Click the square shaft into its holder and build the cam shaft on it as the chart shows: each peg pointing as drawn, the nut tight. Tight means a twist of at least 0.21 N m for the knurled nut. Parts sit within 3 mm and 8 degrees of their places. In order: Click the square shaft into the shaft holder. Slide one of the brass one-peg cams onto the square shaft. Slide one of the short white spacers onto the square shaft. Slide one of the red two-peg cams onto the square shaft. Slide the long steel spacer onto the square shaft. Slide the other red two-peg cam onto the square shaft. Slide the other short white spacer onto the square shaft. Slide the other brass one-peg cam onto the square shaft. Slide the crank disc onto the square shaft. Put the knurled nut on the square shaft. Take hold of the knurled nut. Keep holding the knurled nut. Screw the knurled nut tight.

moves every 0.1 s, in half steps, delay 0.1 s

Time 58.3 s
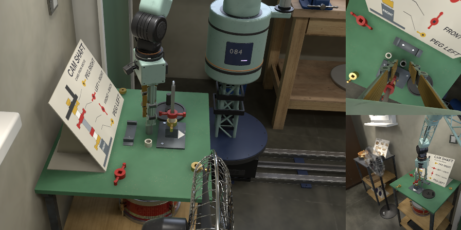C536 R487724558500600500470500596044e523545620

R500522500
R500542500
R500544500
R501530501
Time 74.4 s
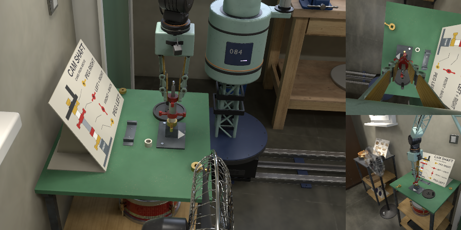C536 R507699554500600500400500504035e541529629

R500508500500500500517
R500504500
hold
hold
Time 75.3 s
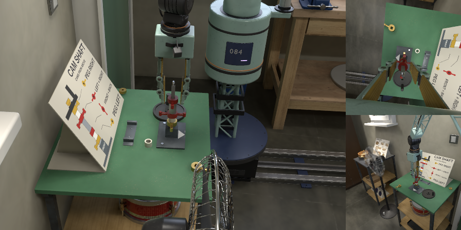C536 R507698549500600500400500504052e541531626

R469494414500534500500
R450518432500554500500
R438538458497570500500
R432550477496576502500
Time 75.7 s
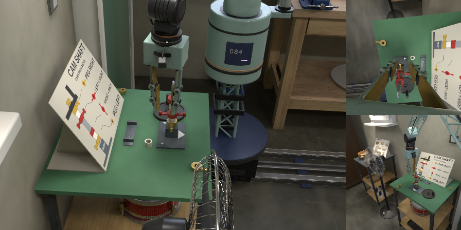C536 R497701535501600502409500541044e535542617

R433552486496578502500
R434554490497578503500
R437554493497576503500
R452562500497574503500
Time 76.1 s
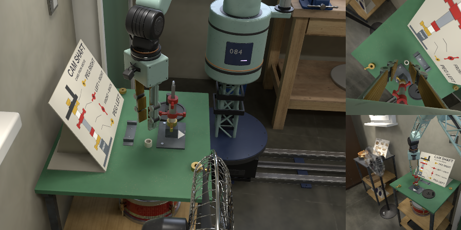C536 R483712532501600501447500585044e525553612

R471568512497570503500
R500566524496552504500
R525556532497532503500
R533540529497516503500
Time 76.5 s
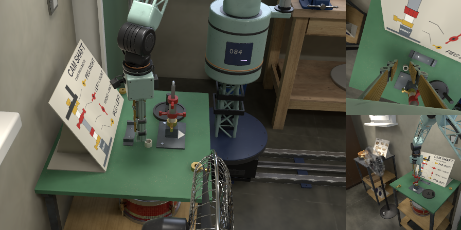C536 R482726537501600500484500599044e521558610

R527524521
R519514514
R510508509
hold
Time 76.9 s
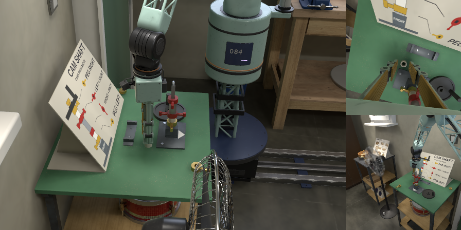C536 R487730540500600499486501599044e523557610

hold
hold
R501518499
R503532500
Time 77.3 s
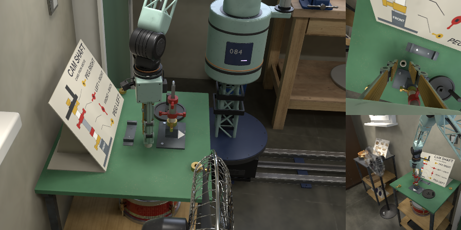C536 R487731540500600499486501599044e523558609

R500534500
R500522500500502500500
R500514500
R500510500
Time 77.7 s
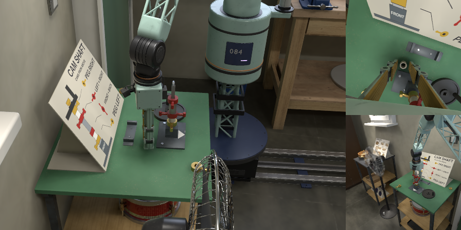C536 R487737540500600500487500599044e522562607

hold
R500500500
hold
R500500500500500500460
R500500500500500500460
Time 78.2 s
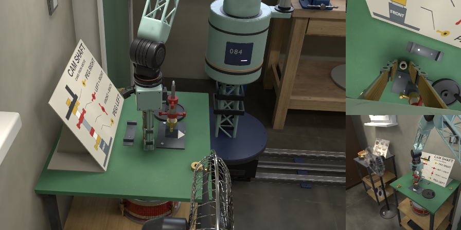C536 R487737540500600500487500599044e522562607

R500500500500500500460
R500500500500500500466
hold
hold
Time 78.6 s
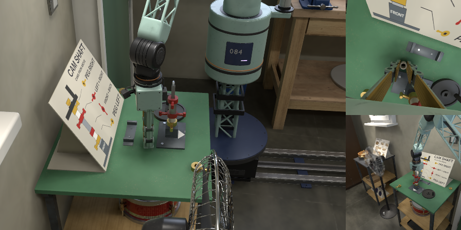C536 R487737540500600500487500599024e522562607

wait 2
R501476501
R503450503
R509422505
R512410508
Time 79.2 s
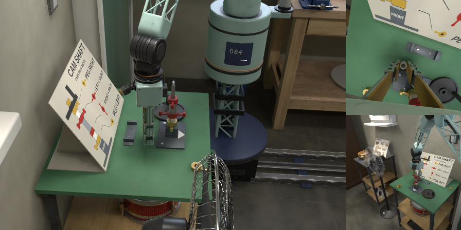C536 R488728541500600499487501599024e524554611

R519398514
R525390517
R528388517
R529384518
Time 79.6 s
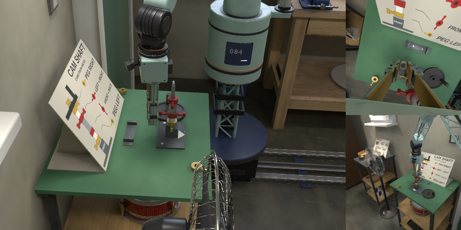C536 R492704544499600498487502599024e532538622

R530386521
R530386521
R530392521504502498500
R534406522
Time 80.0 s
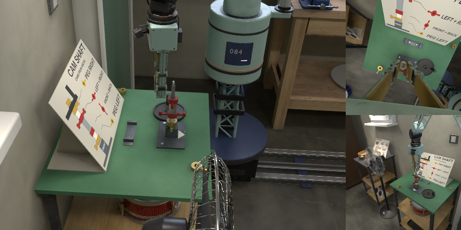C536 R498682548499600498487502599024e541524635

R538446526
R540488527
R531518519
R516526512
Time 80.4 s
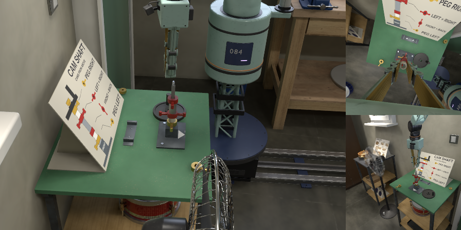C536 R506673554499600499488501599024e546518640

R504522504
R500514500
hold
hold
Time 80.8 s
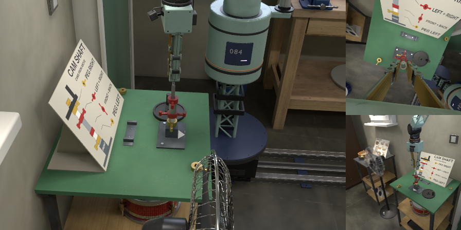C536 R507677555500600500488500599024e545519639

hold
R500504500
R500508500
R500510500
R500510500
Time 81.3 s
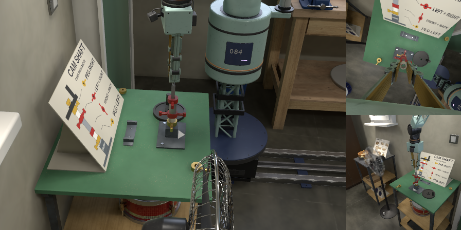C536 R507678555500600500488500599024e545520638

R500512500
R500512500
R501510501
R501510501
